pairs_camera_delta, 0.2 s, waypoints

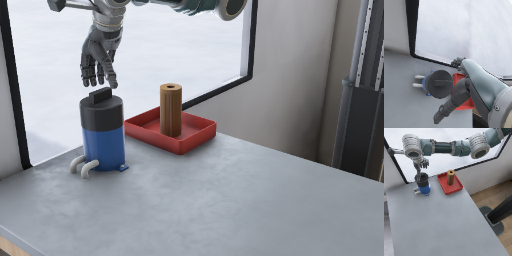R -193 -87 948, 11 97 21, -51 -12 85, 96, tips 14 -32 112, 21 121 115, 4 121 116, -13 117 115, -28 115 94. Base. Camera 1298, 2 -92 -40

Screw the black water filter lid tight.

position x=+14 y=-24 z=-25 rotation rx=-0.9 ry=-17.4 rz=-5.6 thumb thumb_x=+1 thumb_y=+3 thumb_z=+2 index index_x=+0 index_y=+1 index_z=-1 middle middle_x=+0 middle_y=+1 middle_z=+0 ring ring_x=+0 ring_y=+5 ring_z=-3 little little_x=+0 little_y=+4 little_z=-3 | base forward=+0 left=+0 turn_left=+0.0
